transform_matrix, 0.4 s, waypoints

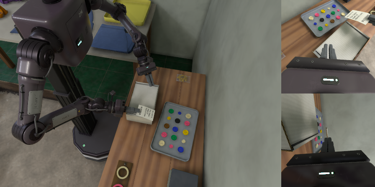R 434 -157 140, 96 18 -19, 19 3 98, 0. L 471 51 129, 46 -54 -71, -76 -66 0, 5. Base. Camera 568 -634 997, -14 56 -81, 97 23 0
right matrix: -0.179 0.193 0.965 0.434 0.984 0.025 0.177 -0.157 0.010 0.981 -0.194 0.140; gripper: 0.000
left matrix: 0.464 -0.755 0.463 0.471 -0.532 -0.655 -0.537 0.051 0.709 0.003 -0.706 0.129; gripper: 0.005
base: 0.000 0.000 0.000

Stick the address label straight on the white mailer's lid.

right matrix: -0.125 0.208 0.970 0.405 0.992 0.016 0.124 -0.067 0.010 0.978 -0.209 0.133
left matrix: 0.464 -0.756 0.463 0.471 -0.531 -0.655 -0.537 0.051 0.709 0.003 -0.705 0.129; gripper: 0.008
